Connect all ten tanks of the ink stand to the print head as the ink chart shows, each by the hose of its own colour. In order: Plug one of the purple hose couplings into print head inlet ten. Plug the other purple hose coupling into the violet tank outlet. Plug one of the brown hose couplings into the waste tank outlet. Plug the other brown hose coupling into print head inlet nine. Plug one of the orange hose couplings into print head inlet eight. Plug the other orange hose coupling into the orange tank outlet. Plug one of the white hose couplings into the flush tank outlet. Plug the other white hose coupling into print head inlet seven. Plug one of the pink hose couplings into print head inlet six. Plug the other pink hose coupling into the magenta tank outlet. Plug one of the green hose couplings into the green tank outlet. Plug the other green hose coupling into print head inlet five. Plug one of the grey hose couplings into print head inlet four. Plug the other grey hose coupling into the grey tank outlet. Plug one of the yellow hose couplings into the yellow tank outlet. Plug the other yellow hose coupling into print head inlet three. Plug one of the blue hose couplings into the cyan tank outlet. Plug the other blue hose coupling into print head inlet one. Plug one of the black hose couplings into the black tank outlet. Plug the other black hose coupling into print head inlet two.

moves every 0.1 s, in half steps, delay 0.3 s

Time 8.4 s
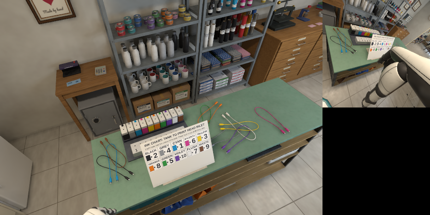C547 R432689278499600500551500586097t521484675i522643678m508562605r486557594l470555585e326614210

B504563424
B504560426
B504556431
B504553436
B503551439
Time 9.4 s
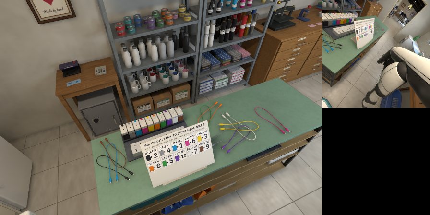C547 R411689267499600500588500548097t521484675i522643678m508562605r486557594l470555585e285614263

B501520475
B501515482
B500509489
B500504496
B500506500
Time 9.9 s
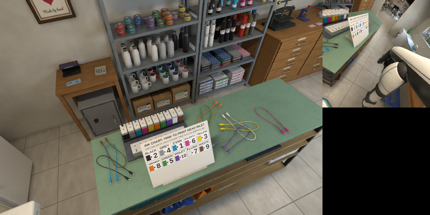C547 R406689266499600500593500537097t521484675i522643678m508562605r486557594l470555585e280614278

B501514501
B501524500
B501533500
B502541501
B502549501
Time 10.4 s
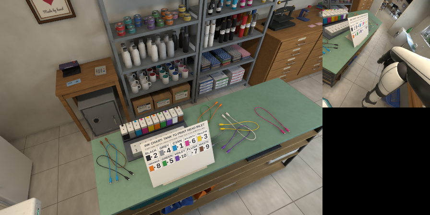C547 R405689269499600501593500536097t521484675i522643678m508562605r486557594l470555585e279614283

B502556501
B503561500
B503564500
B503567501
B503570501
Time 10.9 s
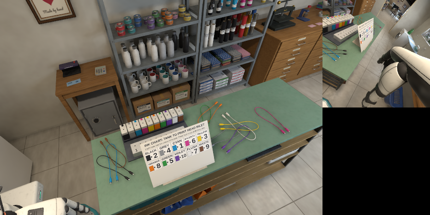C547 R396689294499600501593501537097t521484675i522643678m508562605r486557594l470555585e271614306

B503569501
B503568500
B503565500
B503561501
B503556501
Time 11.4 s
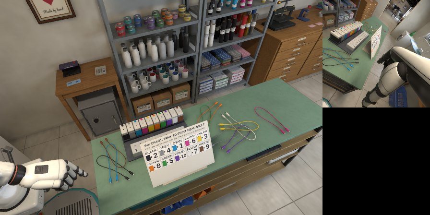C547 R384689330499600500593501537097t521484675i522643678m508562605r486557594l470555585e259614340

B502549500
B502543500
B502534501
B501525501
B500515500
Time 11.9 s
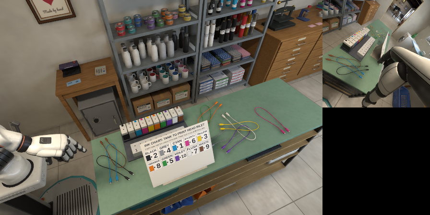C547 R374689359499600500593501537097t521484675i522643678m508562605r486557594l470555585e249614370

B500506500
hold
hold
hold
hold
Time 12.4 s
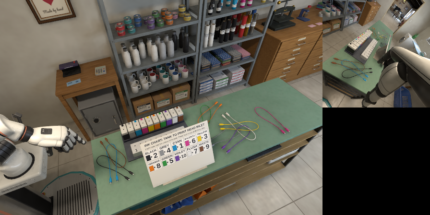C547 R371689368499600500593501537097t521484675i522643678m508562605r486557594l470555585e245614381

B500504499
B501514494
B503528488
B505542483
B506552479
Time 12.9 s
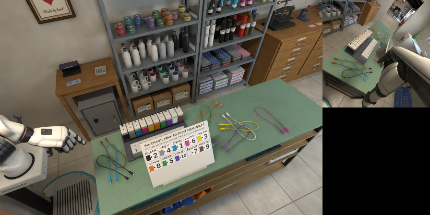C547 R371689368499600501593501537097t521484675i522643678m508562605r486557594l470555585e245614382

B506557476
B507558475
B507555476
B505548479
B503537484
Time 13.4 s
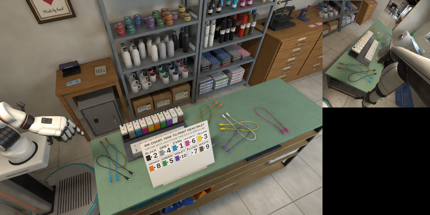C547 R364689384499600500595501530097t521484675i522643678m508562605r486557594l470555585e240614405

B502524490
B501510496
B501503495
B501505489
B501511482
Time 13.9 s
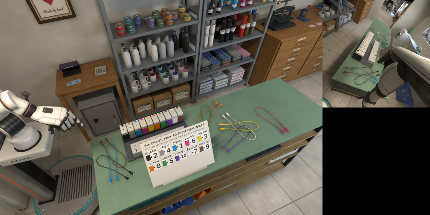C547 R360689398500600500597500524097t521484675i522643678m508562605r486557594l470555585e236614428

B502517475
B503521468
B504524461
B504528455
B505532448
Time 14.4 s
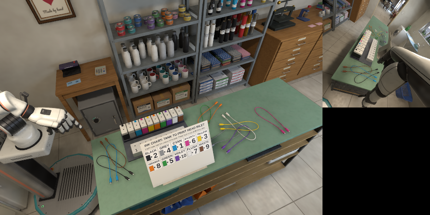C547 R358689396499600501598501518097t521484675i522643678m508562605r486557594l470555585e237614433

B506535444
B507538438
B507542432
B508544428
B508546426
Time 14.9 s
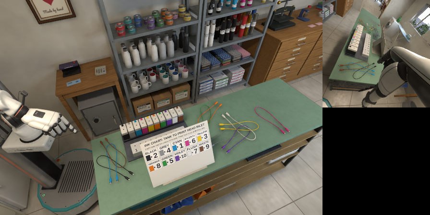C547 R352689392500600501600500499097t521484675i522643678m508562605r486557594l470555585e240614450

B509548423
B509550418
B510550418
B510551417
B510552415
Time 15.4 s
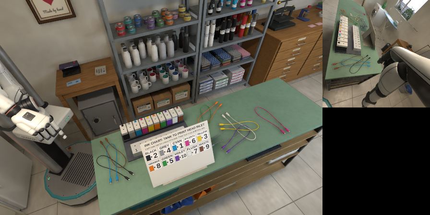C547 R342689388500600501596500471097t521484675i522643678m508562605r486557594l470555585e250614475

B510553414
B510551416
B510551417
B509550419
B509548422
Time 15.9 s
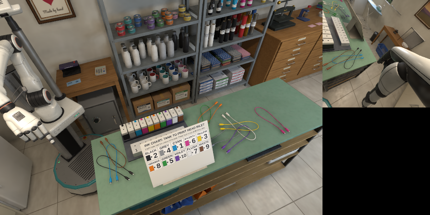C547 R330689388500600501582500443097t521484675i522643678m508562605r486557594l470555585e270614499

B508545426
B508544429
B507542433
B507538438
B506534443
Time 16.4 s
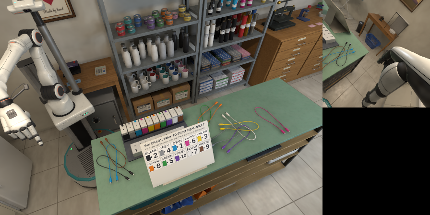C547 R320689390500600501562500421097t521484675i522643678m508562605r486557594l470555585e295614514

B505532448
B504528455
B503524461
B503520468
B502515476
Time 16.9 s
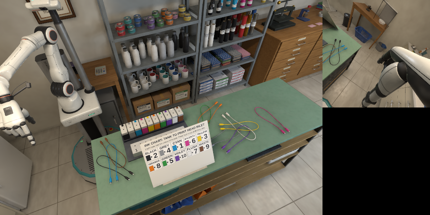C547 R313689394500600501543500410097t521484675i522643678m508562605r486557594l470555585e316614521

B502511482
B501506489
hold
hold
hold
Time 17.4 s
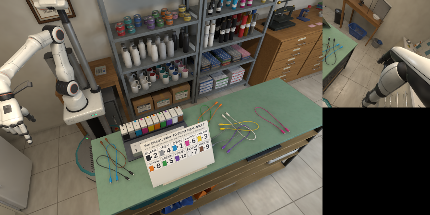C547 R310689397500600501534500406097t521484675i522643678m508562605r486557594l470555585e327614523

hold
hold
E512503
E538508
E571516
E598522
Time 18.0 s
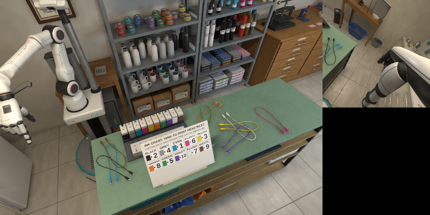C547 R309689397500600501534501406097t521484675i522643678m508562605r486557594l470555585e327614523

E609524
E602522
E574516
hold
hold
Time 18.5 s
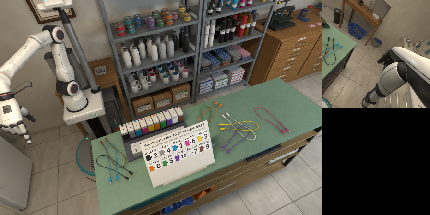C547 R309689397500600501534501406097t521484675i522643678m508562605r486557594l470555585e327614523

hold
hold
hold
hold
hold
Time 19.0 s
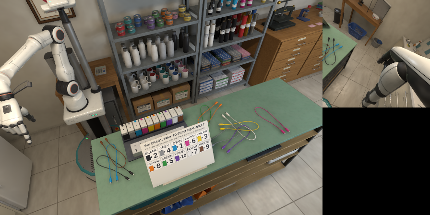C547 R309689397500600501534501406097t521484675i522643678m508562605r486557594l470555585e327614523

B500501500
B500504500
B500509500
B500515500
B500520500
B499524500
B499528500
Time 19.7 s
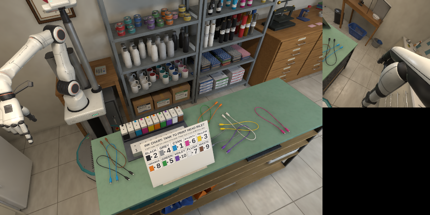C547 R312689397501600501534501406097t521484675i522643678m508562605r486557594l470555585e329614523

B499533501
B499537501
B499542500
B499545500
B499550501
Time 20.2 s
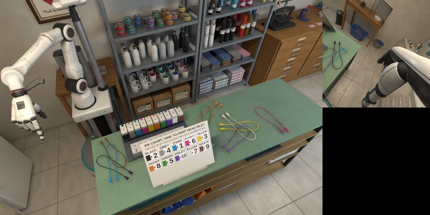C547 R326689403501600501534501406097t521484675i522643678m508562605r486557594l470555585e342614528

B499553501
B499557501
B499560501
B499562501
B499566501
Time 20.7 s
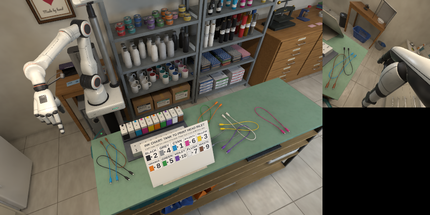C547 R351689412501600501534501406097t521484675i522643678m508562605r486557594l470555585e365614537

B499568501
B499570501
B498571501
B498572501
B499574501
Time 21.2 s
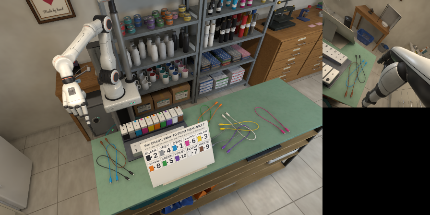C547 R384689425501600501535501406097t521484675i522643678m508562605r486557594l470555585e398614550

B499574501
B499576501
B498575501
B498575501
B498575501
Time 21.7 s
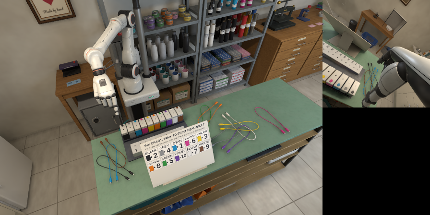C547 R422689439500600501535501406097t521484675i522643678m508562605r486557594l470555585e434614564

B499574501
B499572501
B499571500
B499569500
B499567501
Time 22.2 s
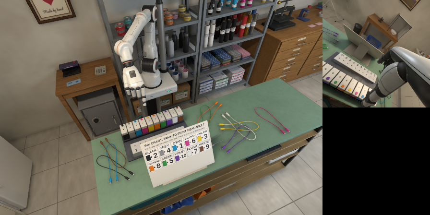C547 R460689454500600501535501406097t521484675i522643678m508562605r486557594l470555585e472614579

B498566501
B498564501
B499560501
B499557501
B499554501
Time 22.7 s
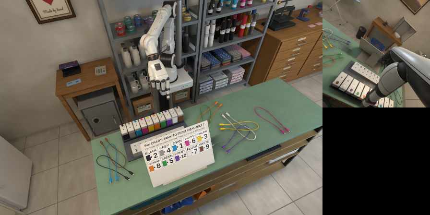C547 R495689468500600501535501406097t521484675i522643678m508562605r486557594l470555585e507614593

B499549501
B499546500
B499542500
B499538501
B499533501
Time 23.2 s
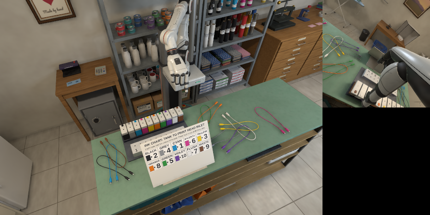C547 R522689479500600501536501407097t521484675i522643678m508562605r486557594l470555585e535614604

B500530500
B500525500
B500519500
B500514500
B500510500
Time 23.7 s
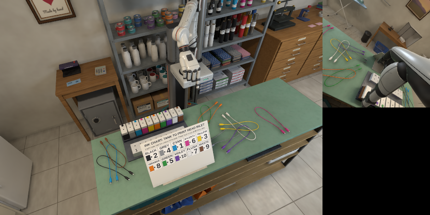C547 R540689486500600501536500407097t521484675i522643678m508562605r486557594l470555585e553614612

hold
hold
hold
hold
hold
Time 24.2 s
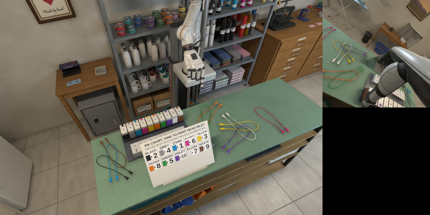C547 R545689488500600501536501407097t521484675i522643678m508562605r486557594l470555585e560614614

R513512482503500499500t500503501i500499500
R527524465507502497500t500508501i500493500
R536536445520510491500t500511501i500491500
R543542435533520485500t500512501i500492499
R542544432538528484500t500512500i500492499
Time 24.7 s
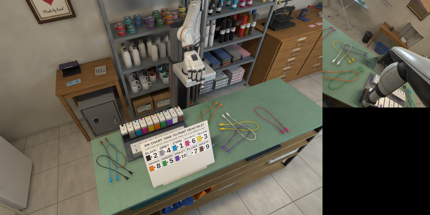C547 R547691486501600502536502407094t522486676i522640679m508562605r486557594l470555585e559613613

R538540439536534487500t500512500i500489500
R535536447530538493500t500511500i500488500
R532534452528542496500t500511500i500488500
R530530455526544500500t500511500i500489497
R529530457524544503500t500510500i500488489
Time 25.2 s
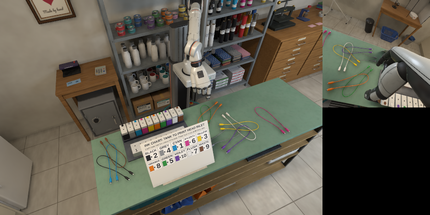C547 R558702471516593532515529406067t522505677i522625678m508562605r486557594l470555585e551610585

R530528460520544505500t500509497i501488482
R530528462518546509500t500509490i502489482
R529526464514548511500t501510482i502490489
R528526466513548513500i501492496
R527524467509550515500t500504490i500497499
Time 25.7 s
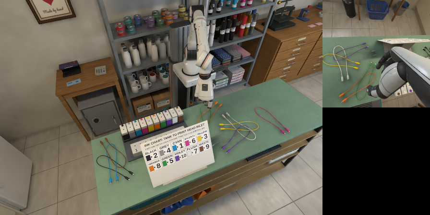C547 R567710459530585544476551417041t522521675i523604664m508562605r486557594l470555585e551614563

R529524468507548516500t501507494i500497500
R530522471503548518500t500504500i500499500
R530522471500548519500t500505501i501493498m500500498r500500498l500501498
R531522470497548520500t500499498i500499500m500500501r500501500l500500499
R531524470495548520500t501501497m500500501r500500501
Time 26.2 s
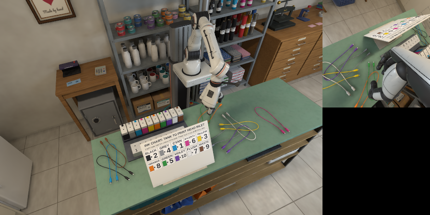C547 R575717449538585536436552444025t523533656i524595657m508562605r486557594l470555585e556619550

R532524471489548521500t501501497r500500501
R534524472486548522500t501505499
R536526473484548523500t501508498i501493498m500500498r500500498l501500499
R534530472482546522500t500503500i500499500m501500500r499500500l501500500
R536534473479544522500t500504499i500496498m500500499r500500499
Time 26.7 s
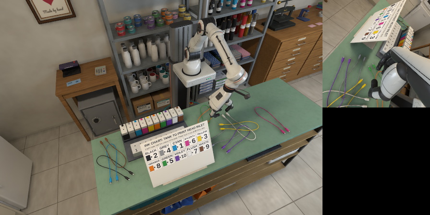C547 R584724440532594515409535478021t524536655i524594657m508562605r486557594l470555584e564626541

R536540473476544523500t500499501i500503501m500500502r500500501l500500501
R535548474474542524500
R530556478472540523500i500503501
R519570488471540524500
R509582496471538524500
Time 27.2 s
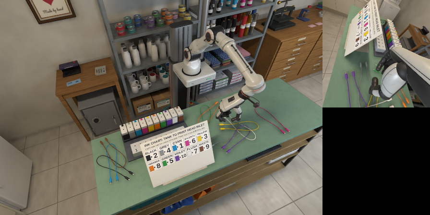C547 R592734430511598486402513516014t524541654i525592656m509561605r486557593l470555584e577636531

R500590496478526520500
R496592491485516512500
R493578489492508505500
R494558491
R493530496
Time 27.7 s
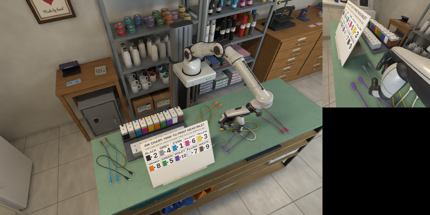C547 R594755426482592464410500544017t524540655i525594657m509562606r486557594l470555585e590655522

R496508500
hold
hold
hold
hold
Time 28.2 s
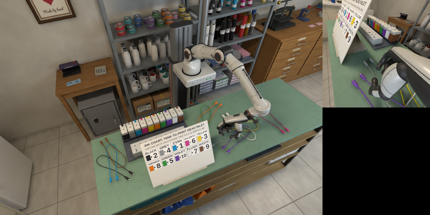C547 R593765424480591463411500546017t524540655i525594657m509562606r486557594l470555585e592664518

hold
R496498502
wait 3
R490510482500508500500i500499500
R478524463499514502500
R473536455499516502500
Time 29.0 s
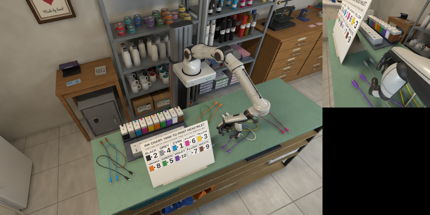C547 R593765424481591463411500546017t524540655i525594657m509562606r486557594l470555585e592664518

R477536458498516499500
R483534471498512499500
R487532483498506499500
R495524492497502501500
R497514498
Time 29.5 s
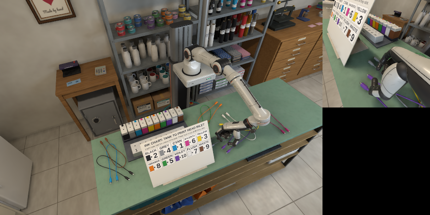C547 R588773415475591466418499557016t524540655i525593657m509561606r486557594l470555585e591683511

R495506504
R488500509
R483500513
R479502515
R477504519
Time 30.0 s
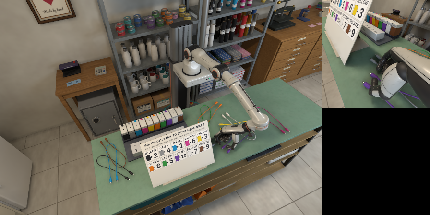C547 R587778413474590465419500559016t524540655i525593657m509561606r486557594l470555585e590693509

R476500520
R476498520
R477498519
R485498512
hold
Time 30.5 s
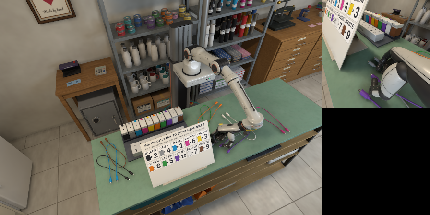C547 R581779417475590465419500558016t524540655i525593657m509561606r486557594l470555585e588681510

R508498495
R516500489
R516502489
R508506495
hold
